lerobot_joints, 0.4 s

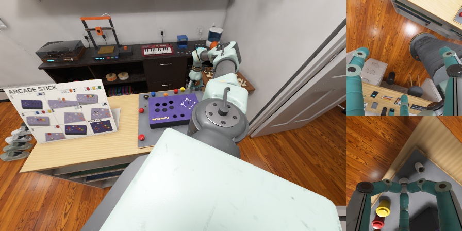R joints 91 87 -126 50 -87 76 -17, 251 -778 38, -1 0 -100, -68 73 0, 13, tips 0 -14 132, 13 7 132, -13 7 132. L joints 133 40 -94 98 -106 138 -80, 402 206 473, 0 0 -100, 0 -100 0, 142, tips 0 82 147, 71 -41 147, -71 -41 147. Torso joints 398. Base. Head -62 52. Camera 59 -69 606, 28 -55 -79, -89 -46 0
{"right_j1.pos": 91.4, "right_j2.pos": 87.2, "right_j3.pos": -126.3, "right_j4.pos": 49.5, "right_j5.pos": -87.2, "right_j6.pos": 75.7, "right_j7.pos": -17.3, "right_grip.pos": 9, "right_thumb_x.pos": 0.0, "right_thumb_y.pos": -14.0, "right_thumb_z.pos": 132.2, "right_index_x.pos": 12.7, "right_index_y.pos": 6.9, "right_index_z.pos": 132.1, "right_middle_x.pos": -12.6, "right_middle_y.pos": 6.9, "right_middle_z.pos": 132.3, "left_j1.pos": 133.2, "left_j2.pos": 39.9, "left_j3.pos": -93.9, "left_j4.pos": 97.9, "left_j5.pos": -105.7, "left_j6.pos": 138.4, "left_j7.pos": -79.7, "left_grip.pos": 100, "left_thumb_x.pos": 0.0, "left_thumb_y.pos": 82.0, "left_thumb_z.pos": 146.6, "left_index_x.pos": 71.1, "left_index_y.pos": -41.1, "left_index_z.pos": 146.5, "left_middle_x.pos": -71.1, "left_middle_y.pos": -41.1, "left_middle_z.pos": 146.5, "t1.pos": 398.2, "forward.pos": 0.0, "left.pos": 0.0, "turn_left.pos": 0.0, "pan.pos": -62.4, "tilt.pos": 51.8}

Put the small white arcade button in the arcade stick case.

{"right_j1.pos": 95.8, "right_j2.pos": 89.4, "right_j3.pos": -123.4, "right_j4.pos": 51.9, "right_j5.pos": -95.5, "right_j6.pos": 81.2, "right_j7.pos": -16.8, "right_grip.pos": 0, "right_thumb_x.pos": 0.0, "right_thumb_y.pos": -10.0, "right_thumb_z.pos": 129.1, "right_index_x.pos": 5.7, "right_index_y.pos": 3.0, "right_index_z.pos": 127.2, "right_middle_x.pos": -5.7, "right_middle_y.pos": 4.0, "right_middle_z.pos": 127.3, "left_j1.pos": 133.2, "left_j2.pos": 40.0, "left_j3.pos": -93.9, "left_j4.pos": 98.0, "left_j5.pos": -105.7, "left_j6.pos": 138.5, "left_j7.pos": -79.7, "left_grip.pos": 100, "left_thumb_x.pos": 0.0, "left_thumb_y.pos": 82.0, "left_thumb_z.pos": 146.6, "left_index_x.pos": 71.1, "left_index_y.pos": -41.1, "left_index_z.pos": 146.5, "left_middle_x.pos": -71.1, "left_middle_y.pos": -41.1, "left_middle_z.pos": 146.5, "t1.pos": 398.2, "forward.pos": 0.0, "left.pos": 0.0, "turn_left.pos": 0.0, "pan.pos": -62.3, "tilt.pos": 51.8}
